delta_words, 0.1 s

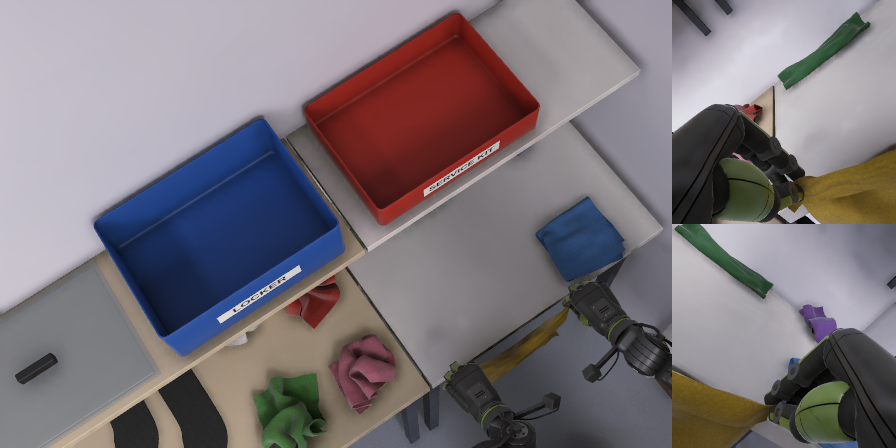R 296 1880 559, -21 92 34, -49 -40 77, 0, tips 13 43 124, 22 52 126, 4 47 125, -13 47 121, -28 49 109. L 75 1877 416, -22 92 34, 50 40 -77, 0, tips 16 -39 126, 24 -52 126, 5 -53 127, -13 -47 122, -28 -49 110. Base. Camera 1932, -9 92 37, 100 10 0

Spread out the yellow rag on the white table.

R left 11 down 8 away 18 tipnear 1 tipright 1t505529486i496480491m501493496r500500500l500501500 L left 12 down 9 away 17 tipnear 1 tipright 1t503466484i495517492m500512494r500500500l500499500 B500500500
